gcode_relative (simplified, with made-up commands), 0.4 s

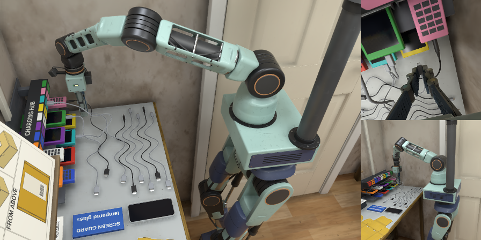R 585 -270 87, -1 0 -100, -1 -100 0, 11. Base. Camera 415 746 929, -15 -73 -67, -98 17 3

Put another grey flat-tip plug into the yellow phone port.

G91 G1 X12.4 Y1.5 Z-24.7 A0.1 B0.1 C2.1 S0.0
